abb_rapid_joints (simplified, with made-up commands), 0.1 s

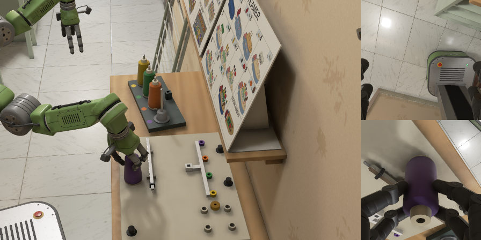R joints 42 -19 76 58 73 -141 -105, 438 -422 92, 26 17 -95, -57 82 0, 28, tips 18 -22 146, 18 22 146, -18 21 145, -18 -21 146. L joints 18 -33 96 54 70 -159 142, 427 309 127, 0 0 -100, 0 -100 0, 126, tips 18 74 147, 18 -74 147, -18 -74 147, -18 74 147. Torso joints 732. Base. Camera 123 -1537 1144, 31 73 -61, 92 -38 1
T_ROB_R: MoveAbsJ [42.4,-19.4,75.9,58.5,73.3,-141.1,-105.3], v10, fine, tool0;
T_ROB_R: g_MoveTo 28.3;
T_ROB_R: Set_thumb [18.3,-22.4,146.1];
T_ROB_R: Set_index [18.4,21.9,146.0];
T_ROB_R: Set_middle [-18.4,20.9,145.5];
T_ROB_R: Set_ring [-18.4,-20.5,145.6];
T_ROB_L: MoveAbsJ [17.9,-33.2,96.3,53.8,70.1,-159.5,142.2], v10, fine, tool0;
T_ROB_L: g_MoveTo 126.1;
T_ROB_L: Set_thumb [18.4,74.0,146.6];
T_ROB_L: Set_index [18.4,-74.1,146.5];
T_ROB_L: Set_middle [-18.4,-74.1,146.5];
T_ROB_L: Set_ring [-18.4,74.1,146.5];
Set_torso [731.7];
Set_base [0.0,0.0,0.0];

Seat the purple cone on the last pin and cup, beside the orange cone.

T_ROB_R: g_MoveTo 12.6;
T_ROB_R: Set_thumb [18.3,-7.4,140.1];
T_ROB_R: Set_index [18.4,0.9,138.0];
T_ROB_R: Set_middle [-18.4,1.9,138.5];
T_ROB_R: Set_ring [-18.4,-1.5,137.6];
Set_base [-0.1,-0.1,0.0];
